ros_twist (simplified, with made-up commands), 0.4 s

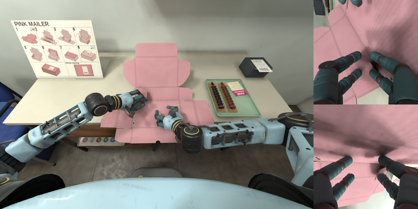R 399 -36 790, 75 34 -57, -41 91 0, 43, tips 18 -30 131, 19 29 131, -19 30 131, -19 -30 131. L 469 76 800, 50 -65 -57, -34 46 -82, 14, tips 18 15 131, 19 -15 131, -19 -15 131, -19 15 131. Base. Head 0 56. Camera 120 0 1280, 56 0 -83, 0 -100 0

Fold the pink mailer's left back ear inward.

right_twist: {linear: {x: 0.000, y: 0.000, z: 0.000}, angular: {x: 0.00, y: 0.00, z: 0.00}}
right_gripper: {position: 0.056}
right_thumb: {thumb_x: 0.000, thumb_y: 0.000, thumb_z: 0.000}
right_index: {index_x: 0.000, index_y: 0.003, index_z: -0.001}
right_middle: {middle_x: 0.000, middle_y: 0.000, middle_z: 0.000}
right_ring: {ring_x: 0.000, ring_y: 0.000, ring_z: 0.000}
left_twist: {linear: {x: -0.120, y: 0.154, z: 0.046}, angular: {x: -0.29, y: -0.13, z: -0.57}}
left_gripper: {position: 0.013}
left_thumb: {thumb_x: 0.000, thumb_y: 0.000, thumb_z: 0.000}
left_index: {index_x: 0.000, index_y: 0.000, index_z: 0.000}
left_middle: {middle_x: 0.000, middle_y: 0.000, middle_z: 0.000}
left_ring: {ring_x: 0.000, ring_y: 0.000, ring_z: 0.000}
cmd_vel: {linear: {x: 0.000, y: 0.000}, angular: {z: 0.000}}
head: {pan: 0.00, tilt: 0.00}
